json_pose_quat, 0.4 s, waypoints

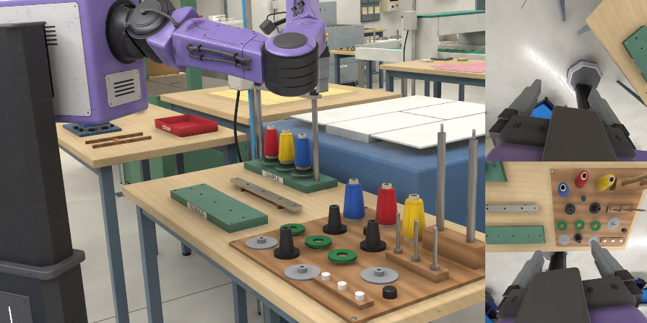R 330 -438 344, 0 0 -100, -42 -91 0, 94. L 361 328 364, 0 0 -100, 0 -100 0, 94. Base. Camera -966 -940 534, 86 44 -25, 44 -89 -6
{"right": {"position": [0.330, -0.438, 0.344], "rotation": [0.002, 0.977, -0.213, 0.001], "gripper": 0.094}, "left": {"position": [0.361, 0.328, 0.364], "rotation": [0.001, -1.000, 0.000, 0.000], "gripper": 0.094}, "base": [0.000, 0.000, 0.000]}

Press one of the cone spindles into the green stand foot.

{"right": {"position": [0.331, -0.437, 0.344]}, "left": {"position": [0.361, 0.328, 0.363], "rotation": [0.000, -1.000, 0.000, 0.000]}, "base": [-0.008, 0.000, -0.143]}
